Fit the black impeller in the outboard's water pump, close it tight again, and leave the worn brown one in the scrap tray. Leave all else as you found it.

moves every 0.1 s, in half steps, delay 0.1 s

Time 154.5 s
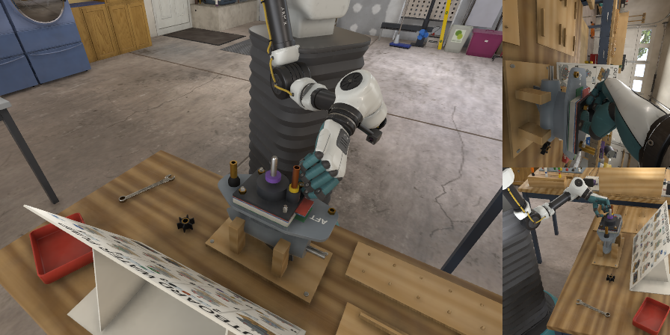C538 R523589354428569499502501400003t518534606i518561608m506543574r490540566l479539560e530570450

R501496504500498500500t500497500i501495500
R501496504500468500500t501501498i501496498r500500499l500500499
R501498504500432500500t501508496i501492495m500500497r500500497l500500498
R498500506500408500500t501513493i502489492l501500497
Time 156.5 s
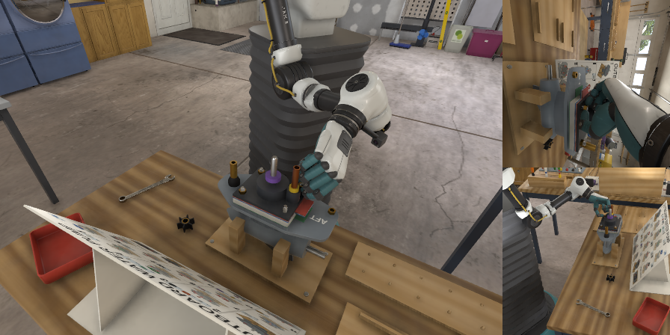C538 R523589354428570501499501400003t518533607i519560608m506543574r490540566l479539560e530569450

R501496504500470500500t501505496i501494496m500500498r500500498l500500498
R501498504500436500500t501510494i502490493m500500497r500500497l501500497
R498498506500410500500t501512493i502488493m500500497r500500497
R498496506498400499500t501512494i502489494m500500497r500500497l501501497
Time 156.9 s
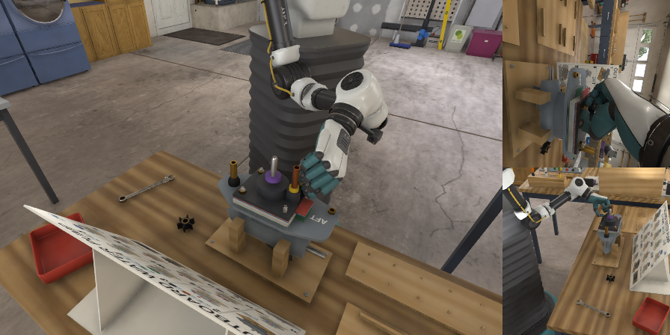C538 R523589354429570489516501401002t518534606i519558607m506543573r490540564l479539558e527572455

R498496506498402499500t501513493i502488494m500500497r500500497
R501496504498406499500m500500497r500500497l500500498
R501496503500418500500t501509496i502491496l500500499
R501496503500448500500t500503499i500497499m500500501r500500501l500500501
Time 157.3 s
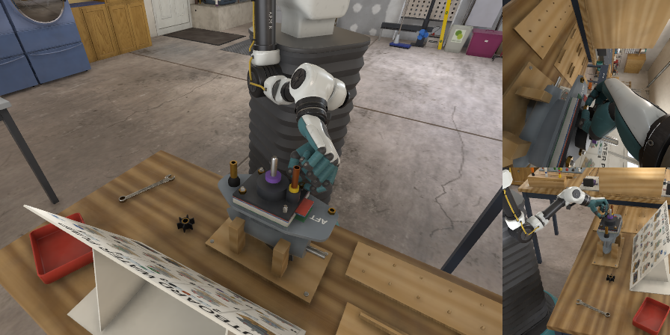C538 R523589353453569445576501435001t518535606i518558607m506543568r490540560l479540555e501575465

Rt500499500i500501500m500500502
Rt500496500i499503500
hold
R502498501500500500500i500502499
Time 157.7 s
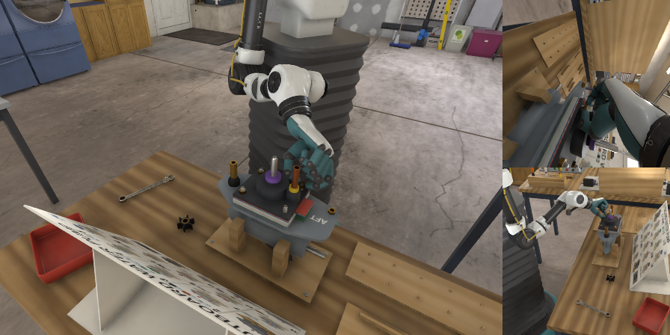C538 R524588352462569439586501448005t517532606i518560608m506543570r490540562l479540556e496575464

Ri500502500m500500502r500500502l500500501
Rl500500502
Rm500500502r500500502l500499502
Ri500501500m500500502r500500502l500500502
